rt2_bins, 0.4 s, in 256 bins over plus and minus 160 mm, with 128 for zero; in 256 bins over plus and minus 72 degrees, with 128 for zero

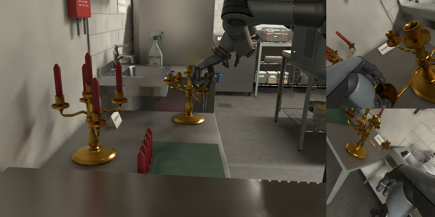R 266 -650 1024, 0 -1 -100, 91 42 -1, 38, tips 17 19 123, 26 74 125, 6 74 124, -13 40 66. L 442 -209 1003, 1 -3 -100, -99 -13 -1, 34, tips 17 -22 124, 26 -72 125, 6 -72 125, -13 -40 66. Base. Camera 510 1035 1280, 8 -95 -30, -100 -8 1

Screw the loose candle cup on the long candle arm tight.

0 128 128 128 128 128 128 154 128 128 128 128 128 128 128 128 128 128 128 128 128 128 128 128 128 134 165 128 128 128 128 128 128 128 128 128 128 128 128 128 128 128
